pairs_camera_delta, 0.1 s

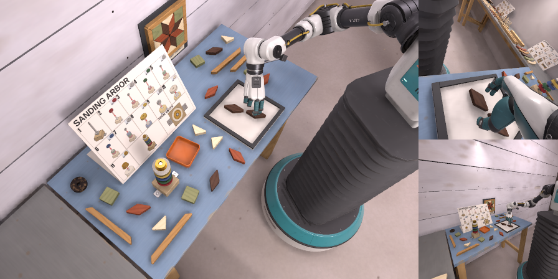R 181 -139 1209, -4 48 88, 6 88 -48, 60, tips 15 10 124, 24 85 125, 7 84 125, -9 40 66, -22 39 59. Base. Camera 1051, 3 -48 -88

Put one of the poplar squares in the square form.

position x=-34 y=-37 z=+15 rotation rx=+0.0 ry=+3.3 rz=+7.9 grip=+1 thumb thumb_x=+0 thumb_y=-1 thumb_z=+0 index index_x=+0 index_y=+0 index_z=+0 middle middle_x=+0 middle_y=+0 middle_z=+0 ring ring_x=+0 ring_y=+0 ring_z=+0 little little_x=+1 little_y=+0 little_z=+0 | base forward=+0 left=+0 turn_left=+0.0
